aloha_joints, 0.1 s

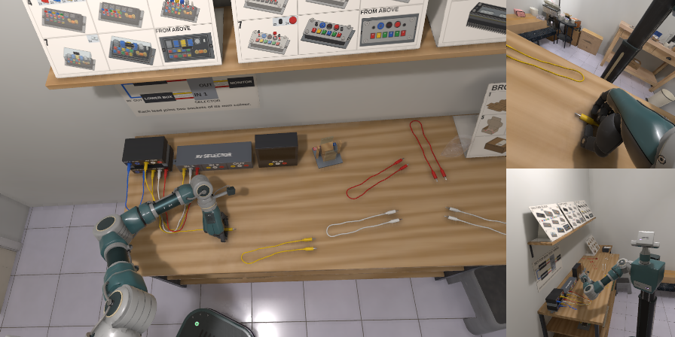R joints 57 22 113 98 -97 -93 122, 36 -508 3, -22 -10 -97, -43 90 0, 11, tips 17 28 107, 17 65 108, 7 43 74, -10 40 66, -22 40 59. Torso joints 744. Base. Camera -307 -300 1276, 25 -34 -91, -90 -42 -10
[0.997, 0.383, 1.966, 1.714, -1.699, -1.627, 2.132, 0.12, 0.017, 0.028, 0.107, 0.017, 0.065, 0.108, 0.007, 0.043, 0.074, -0.010, 0.040, 0.066, -0.022, 0.040, 0.059, 0.744, 0.000, 0.000, 0.000]

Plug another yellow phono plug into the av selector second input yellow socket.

[0.995, 0.385, 1.969, 1.709, -1.696, -1.626, 2.134, 0.12, 0.017, 0.028, 0.107, 0.017, 0.066, 0.108, 0.007, 0.043, 0.074, -0.010, 0.040, 0.065, -0.021, 0.039, 0.058, 0.744, 0.000, 0.000, 0.000]
